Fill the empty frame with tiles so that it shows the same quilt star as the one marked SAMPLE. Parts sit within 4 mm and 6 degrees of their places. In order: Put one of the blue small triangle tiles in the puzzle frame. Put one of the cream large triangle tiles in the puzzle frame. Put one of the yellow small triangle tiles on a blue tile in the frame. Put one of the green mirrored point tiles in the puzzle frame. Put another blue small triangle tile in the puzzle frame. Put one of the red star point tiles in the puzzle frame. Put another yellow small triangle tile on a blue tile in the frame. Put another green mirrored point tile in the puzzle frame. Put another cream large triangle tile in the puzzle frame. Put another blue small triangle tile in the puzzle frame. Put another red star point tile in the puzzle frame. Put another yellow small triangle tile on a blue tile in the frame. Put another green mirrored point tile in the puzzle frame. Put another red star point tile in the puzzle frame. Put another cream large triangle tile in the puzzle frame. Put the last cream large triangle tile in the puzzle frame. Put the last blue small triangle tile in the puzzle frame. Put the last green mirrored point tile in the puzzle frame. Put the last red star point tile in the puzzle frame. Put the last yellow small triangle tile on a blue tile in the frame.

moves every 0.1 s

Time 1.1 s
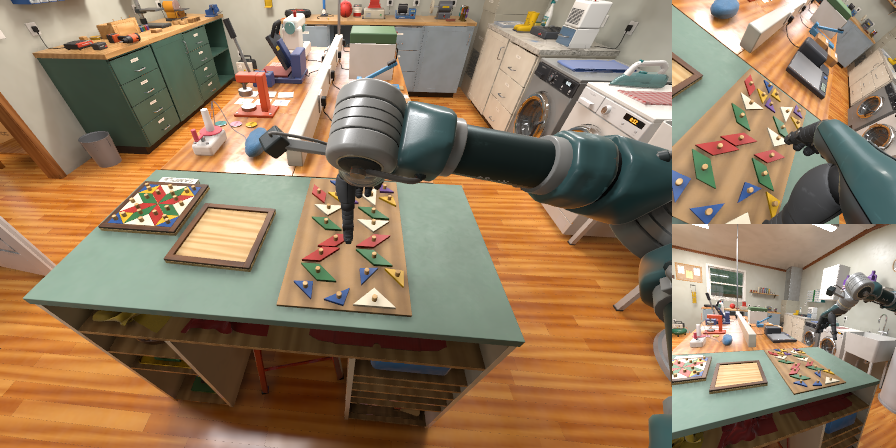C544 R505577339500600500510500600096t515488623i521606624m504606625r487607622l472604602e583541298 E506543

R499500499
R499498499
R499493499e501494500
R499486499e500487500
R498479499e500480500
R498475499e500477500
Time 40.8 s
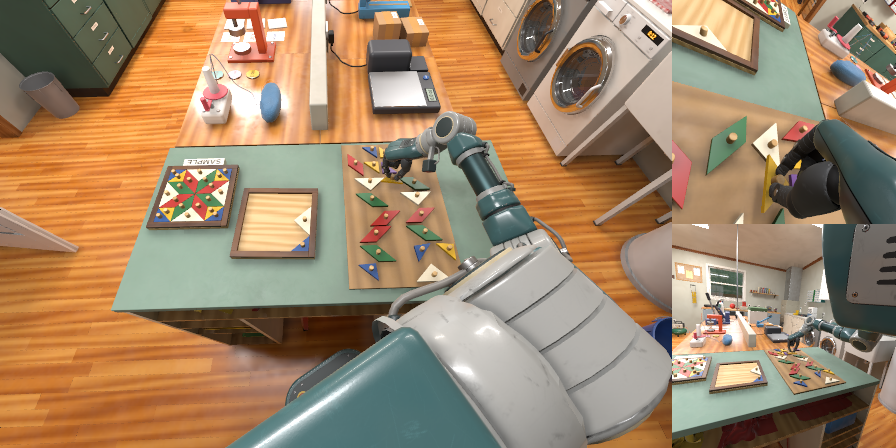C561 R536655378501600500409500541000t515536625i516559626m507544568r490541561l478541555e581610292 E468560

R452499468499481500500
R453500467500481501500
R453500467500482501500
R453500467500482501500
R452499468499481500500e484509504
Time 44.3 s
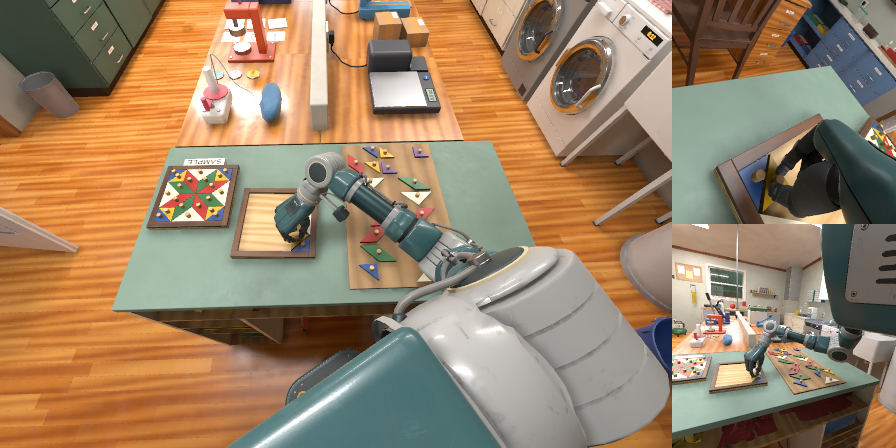C561 R472662333500600501414500449000t516536625i516559626m507544568r490541561l478541555e554622297 E468560

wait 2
R500500498500501499500
R500500498500503499500t500505498i500496499
R500501498t500502500i500499500
Rt500499500i500501500
Rt500498500i500501500
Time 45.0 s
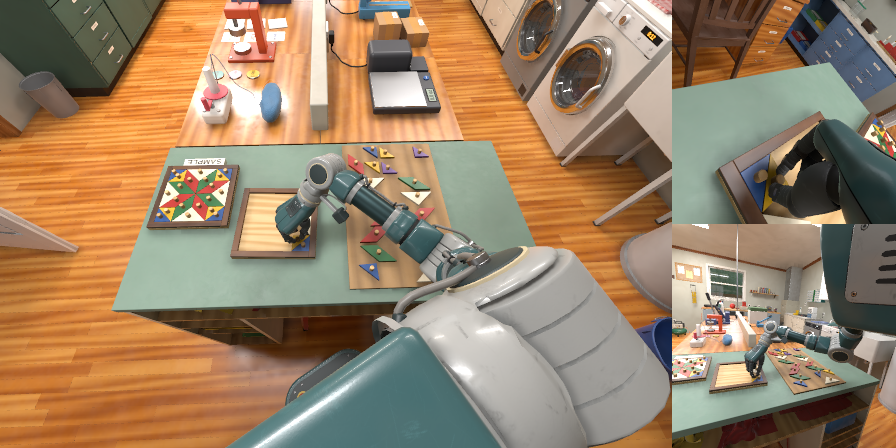C561 R472663332501600500412501452001t515536625i516560626m507544568r490541561l478541555e554622296 E468560

Rt500498500i500502500
Rt500497500i500502500
R500498499t500493500i499505500m500500501r500500501l500500501
R500491499m500500502r500500502l500499502
R500485499l501499503
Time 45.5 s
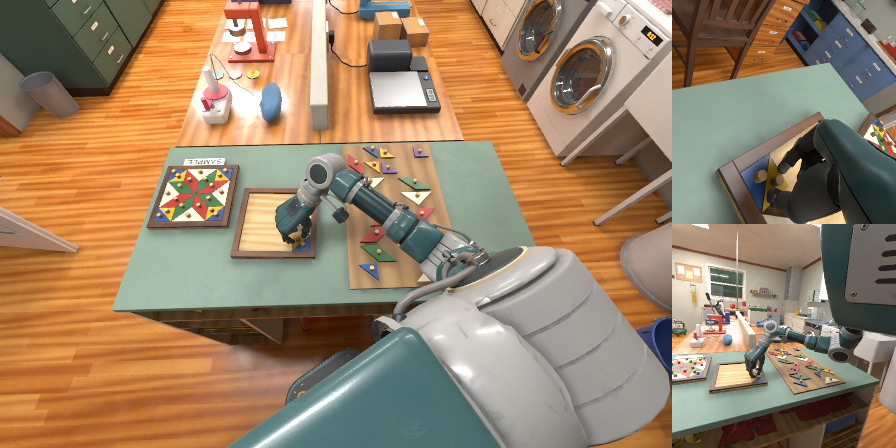C561 R472662332500600500412501452010t515529625i515565626m507544569r490541562l478540556e554622296 E468560

R501482500500501500500m499500502r500500502l501499503
R505485501500502500500t500500499m499500502r500500502l500500502
R511490505500504500500m500500502r500500502l500500501
R518496509500506500500m500500502r500500502l500500501
R526499514500509500500i500499499m500500502
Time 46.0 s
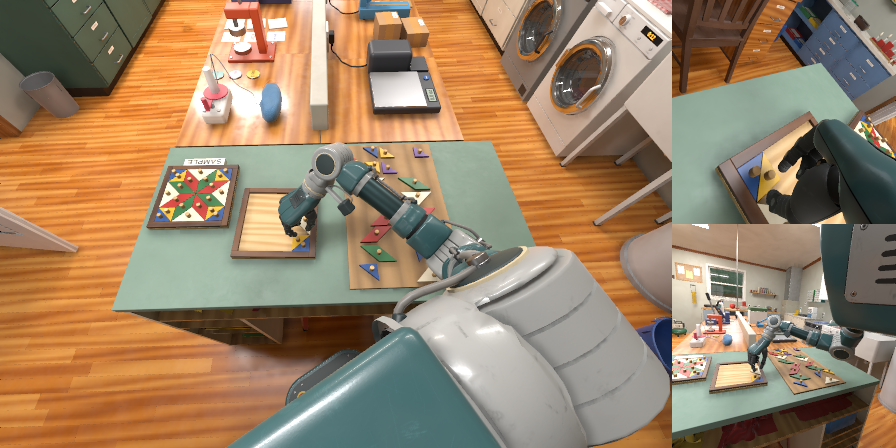C561 R476656335500600500410500456012t515528624i515566626m506544572r490541565l479539559e558620297 E468560

R534499519500512500500r500499501
R542500523500516500500e527494489
R547499526500518500500m500500501e527493488
R549499527501518500500e527492488
R550499528501518499500e525491490
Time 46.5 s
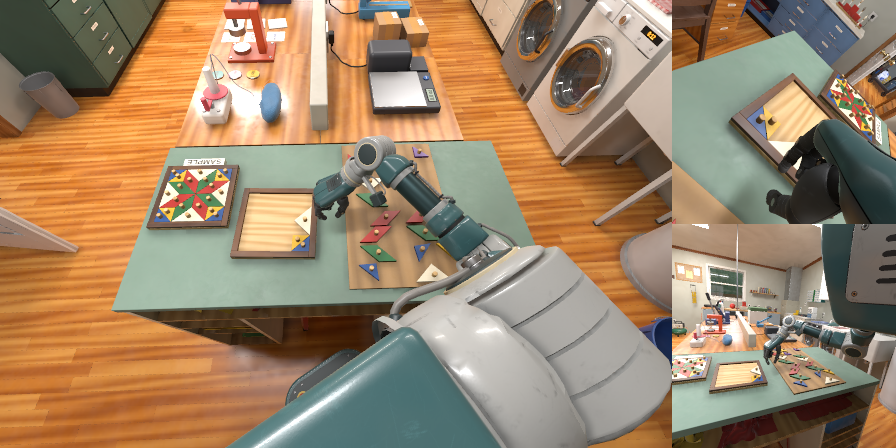C561 R496656347500600500402500481011t515528624i515565625m506544574r490540566l479539560e571617292 E468560

R550500528501518499500
R550500528500518499500
R549499528500518500500
R549499528500519500500
R550499528501519499500
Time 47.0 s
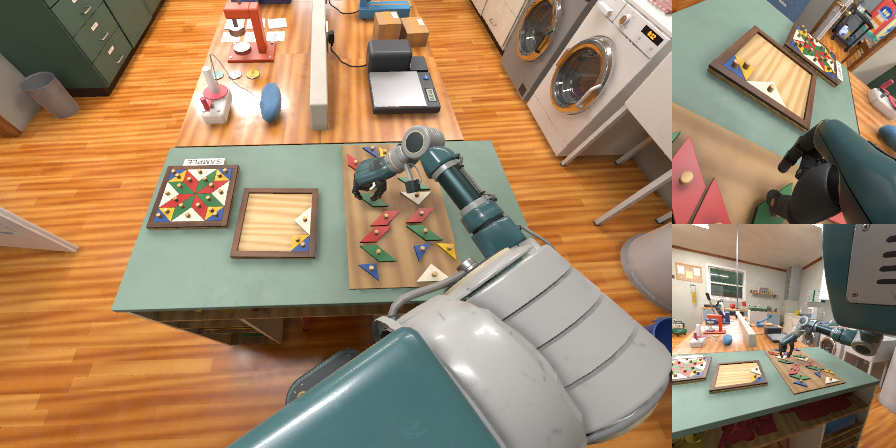C561 R521656362500600500401500513011t515528624i515565625m506544574r490540566l479539560e580612289 E468560

R550499528501518499500
R550499527501518499500
R549499527501518500500
R545499525500517500500
R539499522500514499500
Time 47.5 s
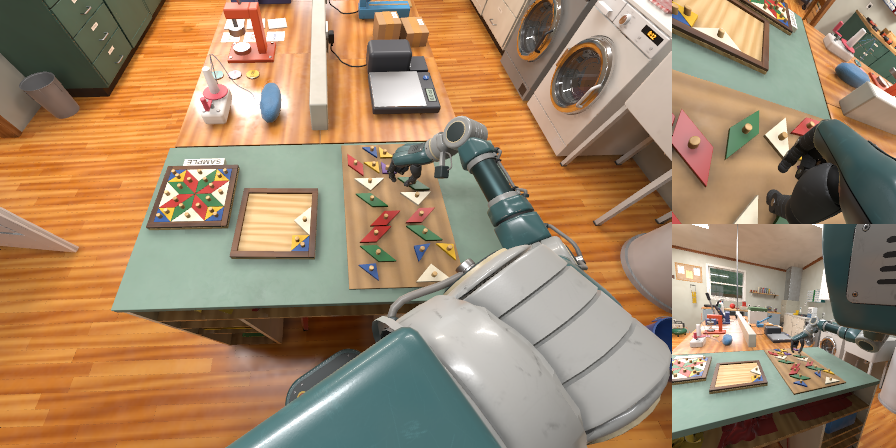C561 R545656377499600500410500543011t515528624i515565625m506544574r490540566l479539560e585608289 E468560

R531500517501511499500
R523501512501509499500
R515502507501506500500
R508502504500503499500
R503501501
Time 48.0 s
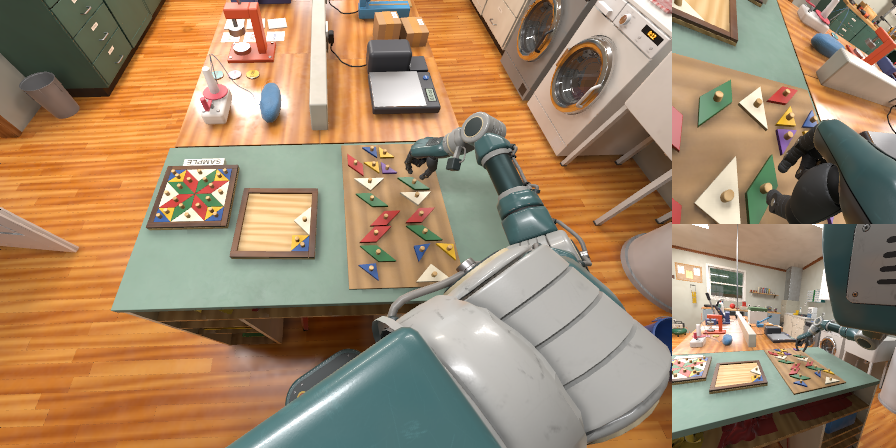C561 R556657383500600500417500555011t515528624i515565625m506544574r490540566l479539560e585607291 E468560

hold
hold
R500505498
R501511498
R500515498
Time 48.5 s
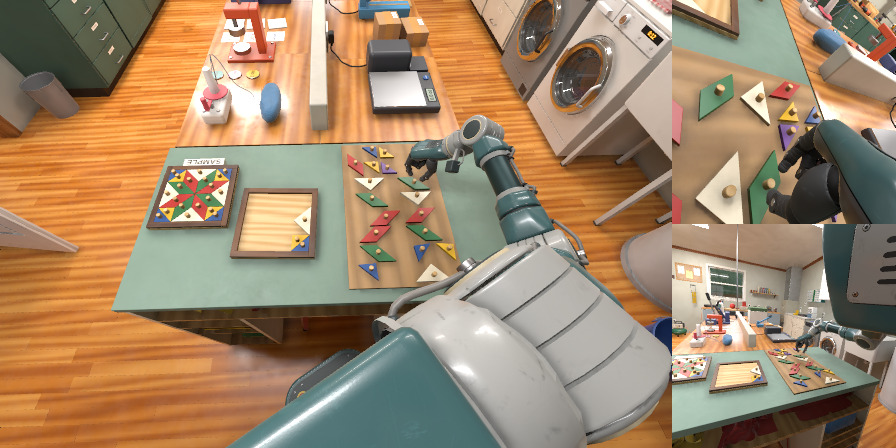C561 R557660383501600500417501555011t515528624i515565625m506544574r490540566l479539560e585607291 E468560

R500514498t500501500i500499500
R499510498t500504500i500496500
R500506498
Ri500496500
Rt500503500i501496500
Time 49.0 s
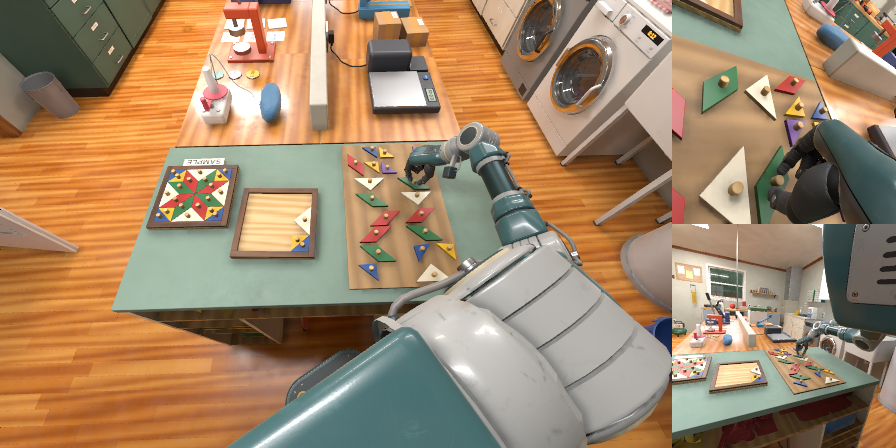C561 R557664383501600500417501555005t515532624i515561625m506544574r490540566l479539560e583609291 E468560

Rt500503500i501496500
Rt500503500i501496500
Rt500503500i500496500
R500496499t500501499i500498499
R500490499t500503499i500497499m500500497r500501498l500500498
R498484498t500505499i500495499r500500497
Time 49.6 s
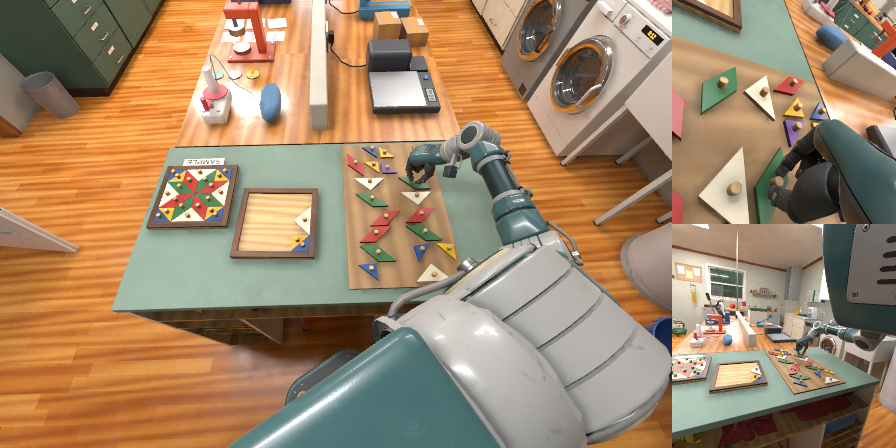C561 R557663383501600500417501555002t515533624i516558625m506544574r490540566l479539559e583608291 E468560

R496480497m500500497l501500497
R491481495500501500500m500500497r500500497
R485485492m500500497l500501498
R476491488i501496498
R466496485500500501500
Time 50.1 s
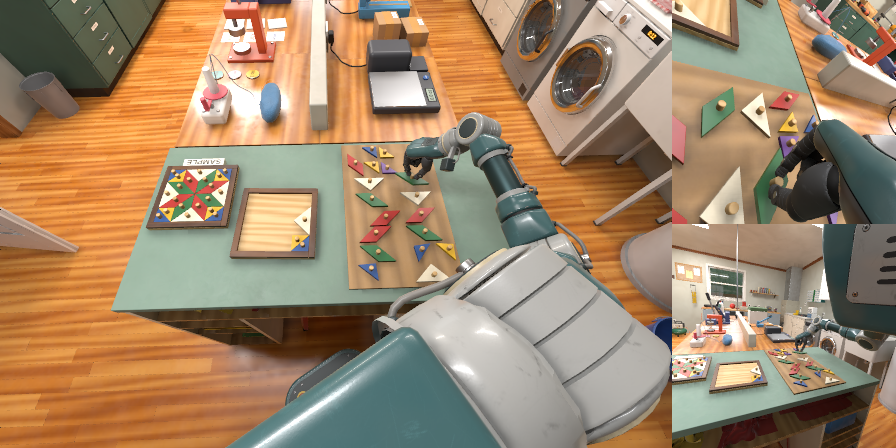C561 R551655381501600500417501556001t515534624i516557626m506544569r490540562l479540556e585608289 E468560

R458499481
R451500478e489515489
R447499477500501500500
R445499476
R445499476
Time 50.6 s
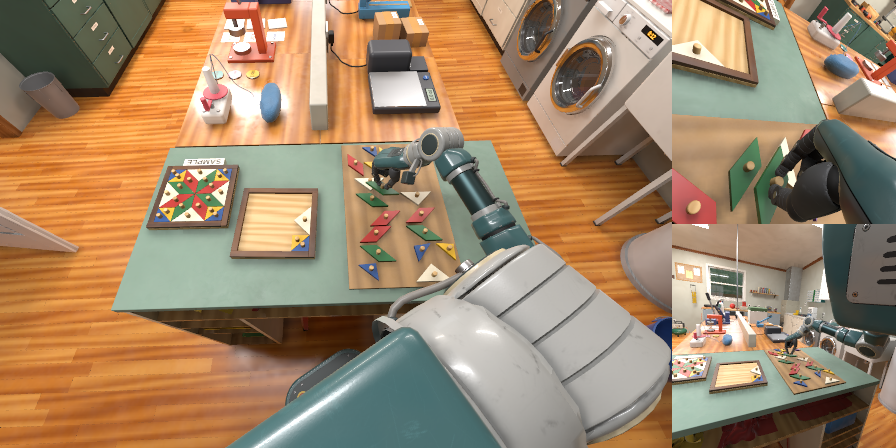C561 R528655371500600500418501557001t515534624i516557625m506544569r490540561l478540555e581614284 E468560

R446500476
R446500476501501501500
R446500476e475517495
R445499476e472517497
R445499476e470516499
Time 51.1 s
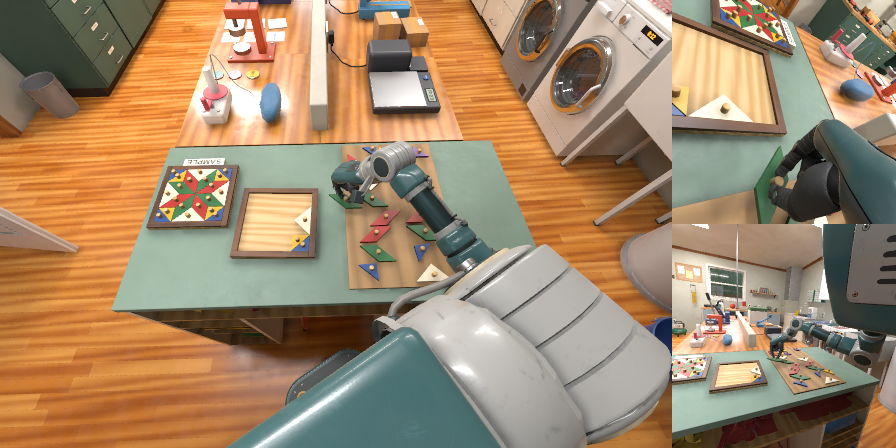C561 R501655359500600500418500558001t515534624i516557625m506544569r490540561l478540555e570622282 E468560

R446500476e469515499
R446500475500501500500
R449499477
R454499479
R462500483
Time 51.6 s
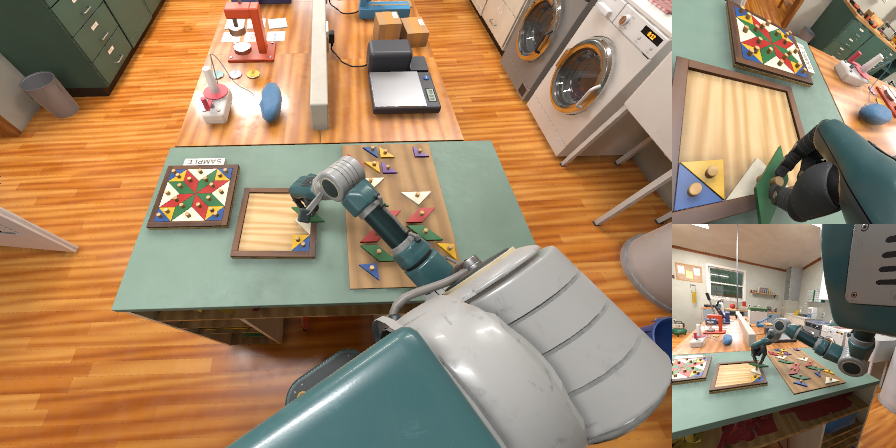C560 R476655348500600500419500558001t515534624i516557625m506544569r490540561l478540555e554629281 E468560

R470501486
R479505490
R487508493
R493510496
R498510497
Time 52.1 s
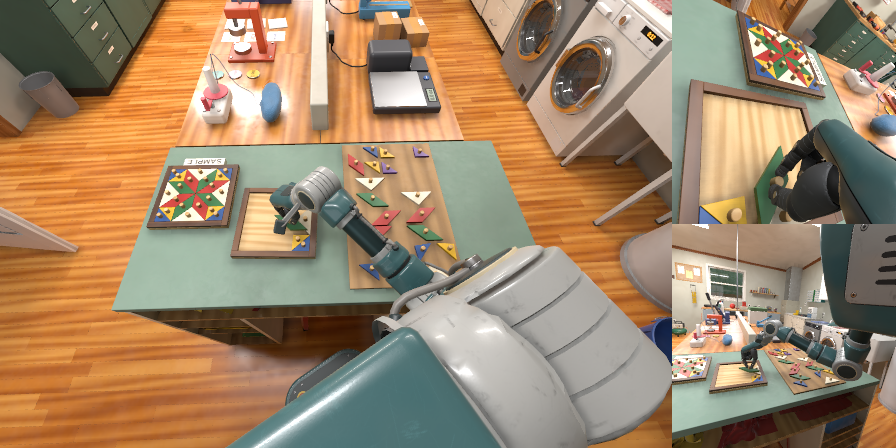C560 R466658344500600500419500558001t515534624i516557625m506544569r490540561l478540555e548631280 E468560

R499507498
R500504498
hold
R500500499500501500500
hold
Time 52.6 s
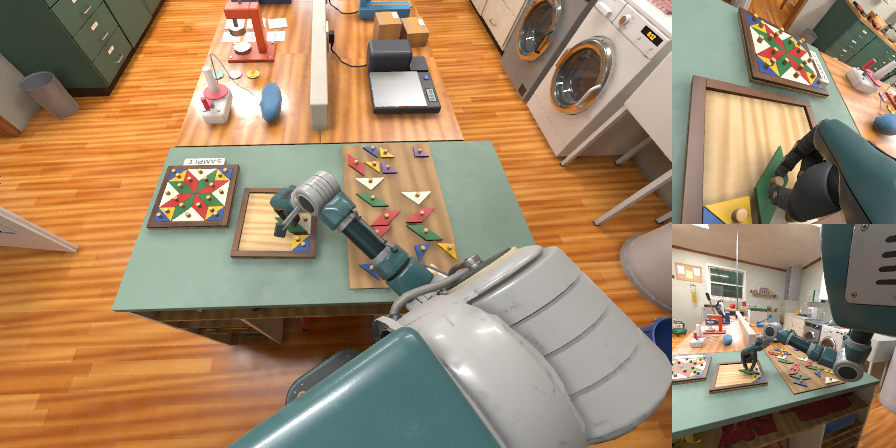C560 R466660343500600500419500559001t515534624i516557625m506544569r490540561l478540555e548631279 E468560

hold
R499500499500501500500
R499500499500502500500
R499502499
R499504499
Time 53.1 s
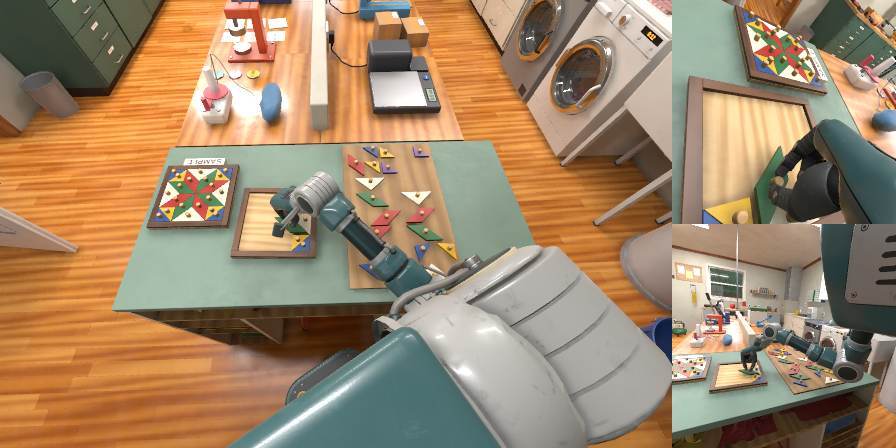C560 R466660344500600500420500560001t515534624i516557625m506544569r490540561l478540555e547631278 E468560

R500505498
R501504498t501505498r500501499
R503502497
R505501496
R505500496
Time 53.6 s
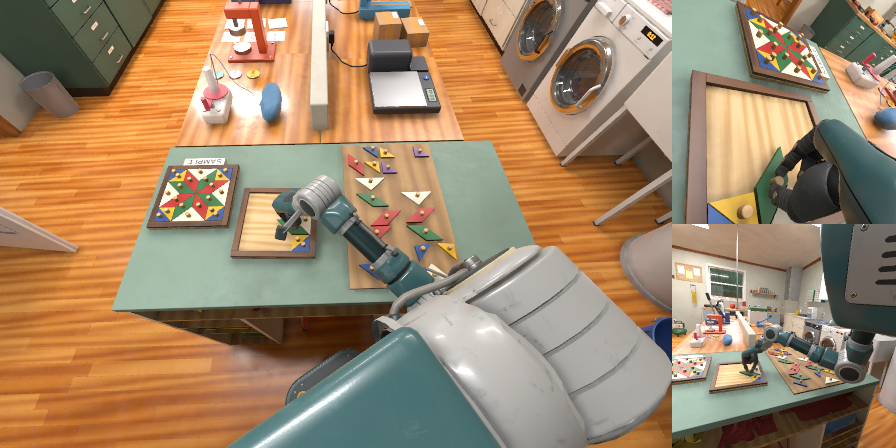C560 R467662343500600500420500560001t515535624i516558625m506544569r490541561l478540555e548631277 E468560

R503500497
hold
hold
R500501499t501503499i500497499
R500501499500499500500t500501500i500499500
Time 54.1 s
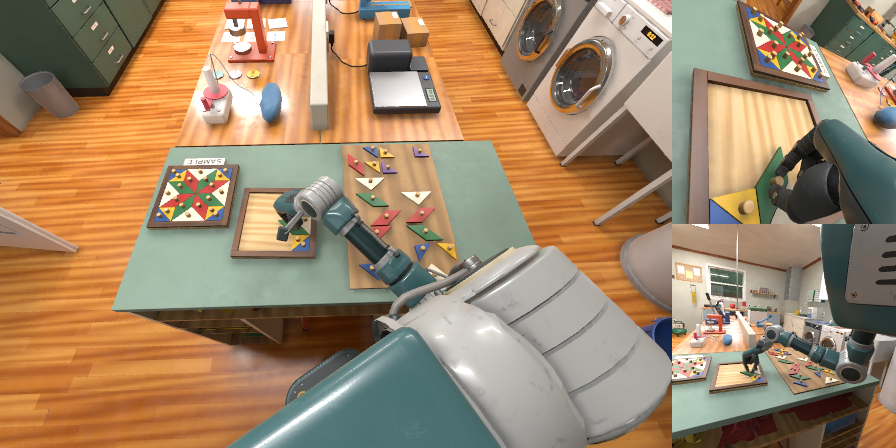C560 R467663343500600500420500560001t515534624i516558625m506544569r490541561l478540555e549631277 E468560

Rt500499500i500501500
Rt500499500i500501500
Rt500498500i500502500
R500498499t500497500i500503500
R500491498t500496500i499504500
R500484499i499505500m500500502r500500502l500500501
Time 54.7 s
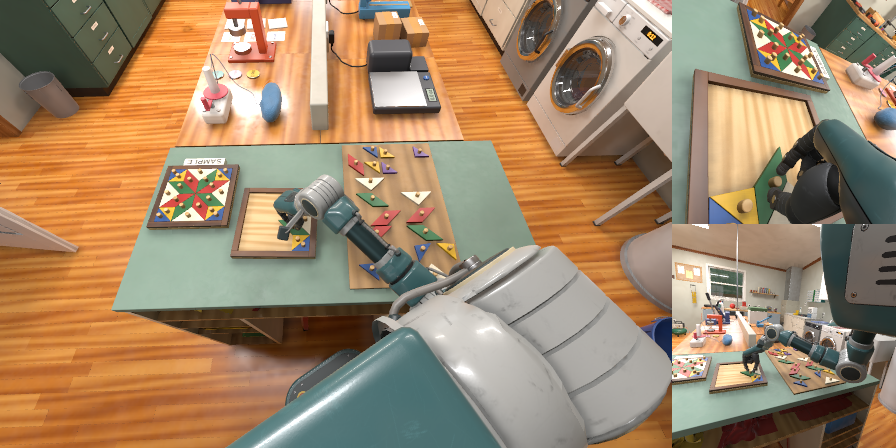C560 R468661342500600500420500560008t515530624i516562625m506544569r490541561l478540555e549631277 E468560

R500482500m500499503r500499503l500500502
R502484503500501500500m500499504
R507491508500503500500r500499503l500500502
R512496514500504500500i500501500m500500502
R519499522500505500500r500500502l501499502
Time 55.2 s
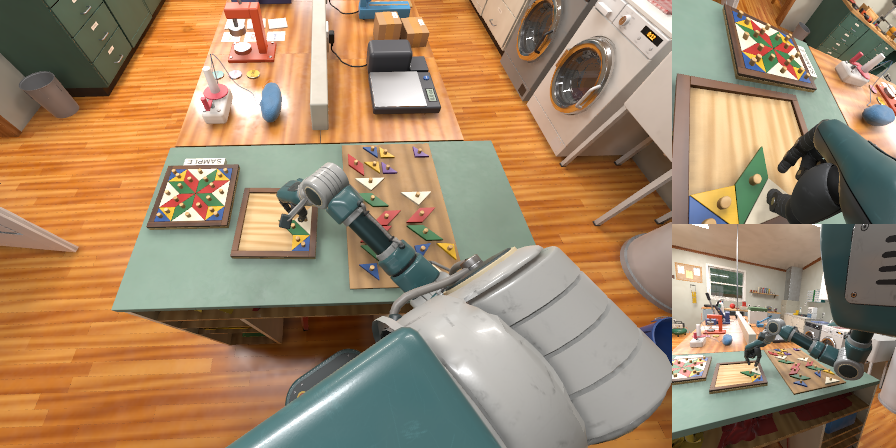C560 R471656347500600500422500563010t515529624i515565625m507543573r491540565l478540558e550630280 E468560

R524499529501507500500m500500501e505496508
R529500535501509500500e505495509
R533500539500511499500
R535499542500511499500
R535499542500511500500
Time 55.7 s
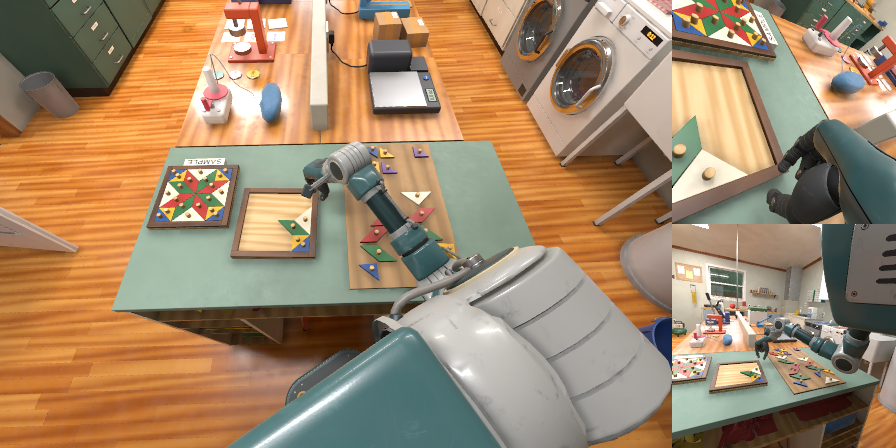C561 R486656366500600500434500575010t515529624i515565625m507543574r491540566l479539559e553627285 E468560

R535499542501511500500
R535499542501511500500
R535498542501511500500
R535499541501511499500
R535499542501511499500
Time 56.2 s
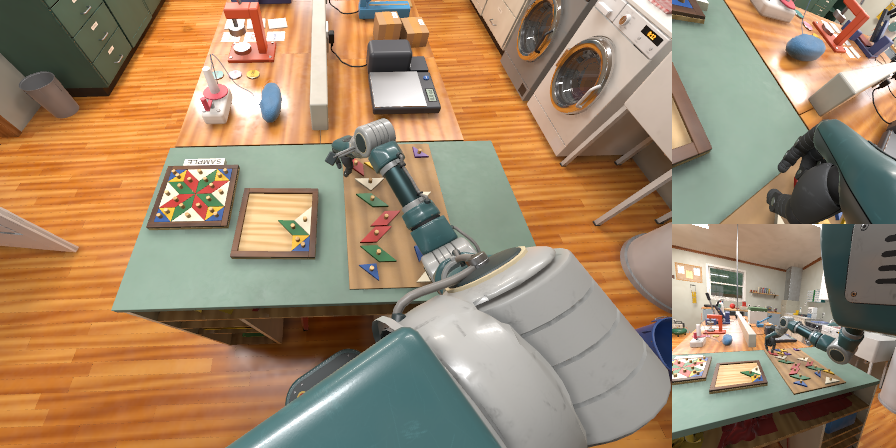C561 R504656388500600500449500586010t515529624i515565625m507543574r491540566l479539559e554623294 E468560

R535499542500511500500
R535498542501511500500
R535498540501511500500
R532498537501510499500
R528499532501509499500
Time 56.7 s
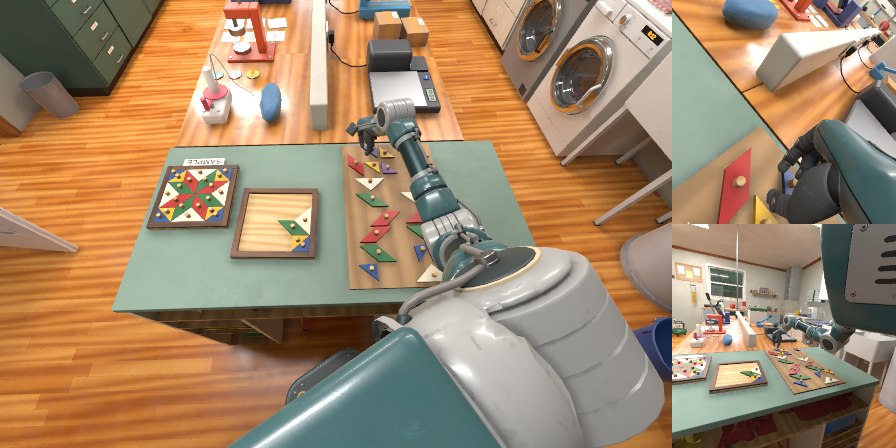C561 R520656409500600500465500594010t515529624i515565625m507543574r491540566l479539559e553615306 E468560

R521500525501507499500
R516501519501505500500
R510501512500503500500
R506501506
R502500501
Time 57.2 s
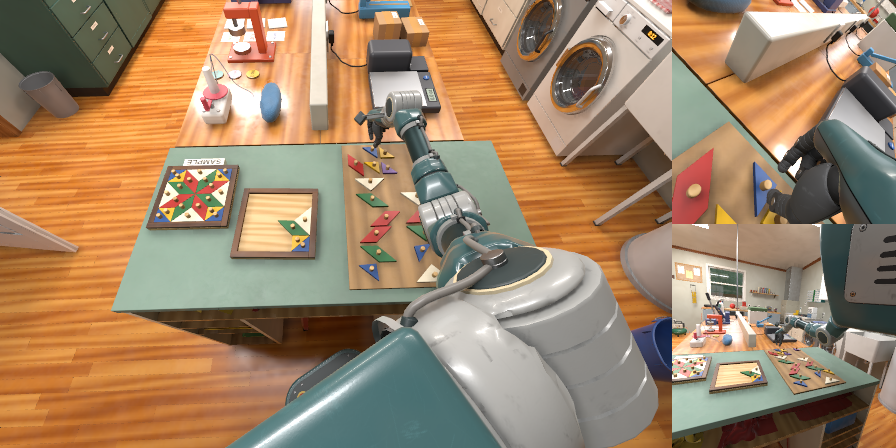C561 R527657417500600499471500596010t515529624i515565625m507543574r491540566l479539559e551610313 E468560

R500500499
hold
hold
R500499498501501500500
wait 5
R499498499
